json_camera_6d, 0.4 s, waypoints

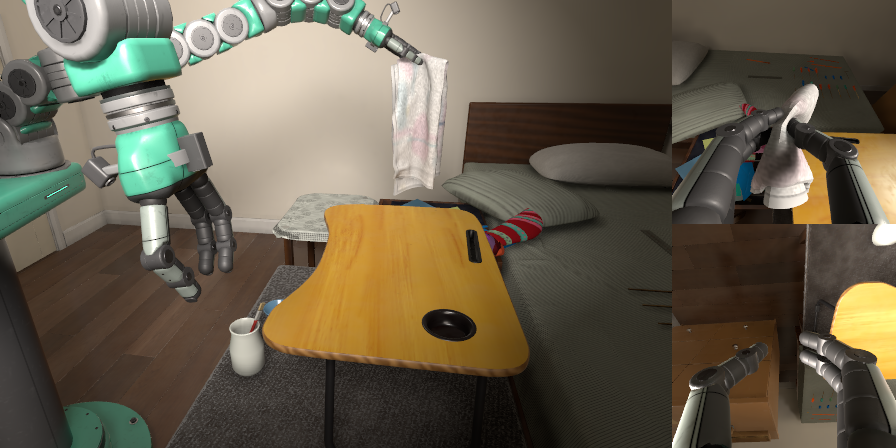R -134 48 423, 22 91 34, 18 -38 91, 34, tips 0 -26 145, 12 25 146, -12 25 147. L 208 -420 1080, 84 54 5, -19 38 -91, 2, tips 0 9 145, 12 -8 148, -12 -13 143. Camera 661, -1 -92 -38
{"right": {"position": [-0.134, 0.048, 0.423], "rotation": [-0.959, 0.139, 0.248, 0.179, -0.380, 0.907], "gripper": 0.034, "thumb": [0.000, -0.026, 0.145], "index": [0.012, 0.025, 0.146], "middle": [-0.012, 0.025, 0.147]}, "left": {"position": [0.208, -0.420, 1.080], "rotation": [0.508, -0.753, -0.418, -0.189, 0.377, -0.907], "gripper": 0.002, "thumb": [0.000, 0.009, 0.145], "index": [0.012, -0.008, 0.148], "middle": [-0.012, -0.013, 0.143]}}

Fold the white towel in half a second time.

{"right": {"position": [-0.134, 0.048, 0.423], "rotation": [-0.959, 0.138, 0.248, 0.179, -0.380, 0.907], "gripper": 0.035, "thumb": [0.000, -0.026, 0.145], "index": [0.012, 0.026, 0.146], "middle": [-0.012, 0.025, 0.147]}, "left": {"position": [0.208, -0.421, 1.080], "rotation": [0.508, -0.753, -0.418, -0.190, 0.376, -0.907], "gripper": 0.000, "thumb": [0.000, -0.018, 0.129], "index": [0.012, 0.018, 0.134], "middle": [-0.012, -0.001, 0.138]}}
